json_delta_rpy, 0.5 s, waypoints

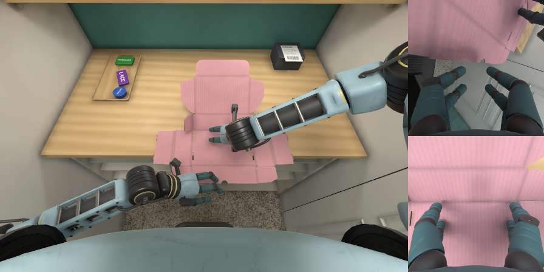R 453 -93 23, 50 0 -86, 0 -100 0, 112, tips 19 -66 131, 19 66 131, -19 67 131, -19 -67 130. L 253 -21 32, 12 -73 -67, 29 -62 73, 34, tips 19 26 131, 19 -25 131, -19 -25 131, -19 25 131. Base. Head 0 60. Camera 118 1 586, 51 0 -86, 0 -100 0

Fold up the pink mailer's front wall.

{"right": {"position": {"x": -1.0, "y": -0.7, "z": -6.1}, "rotation": {"roll": 0.1, "pitch": 0.0, "yaw": 0.0}, "thumb": {"thumb_x": 0.0, "thumb_y": 0.2, "thumb_z": -0.3}, "index": {"index_x": 0.0, "index_y": -0.8, "index_z": -0.1}, "middle": {"middle_x": 0.0, "middle_y": 1.0, "middle_z": 0.0}, "ring": {"ring_x": 0.0, "ring_y": 1.0, "ring_z": 1.1}}, "left": {"position": {"x": 29.4, "y": -7.4, "z": -15.9}, "rotation": {"roll": -6.8, "pitch": -7.5, "yaw": 13.8}, "thumb": {"thumb_x": 0.0, "thumb_y": 0.3, "thumb_z": -0.8}, "index": {"index_x": 0.0, "index_y": -1.3, "index_z": -0.5}, "middle": {"middle_x": 0.0, "middle_y": -0.6, "middle_z": 0.2}, "ring": {"ring_x": 0.0, "ring_y": -0.1, "ring_z": 0.1}}}
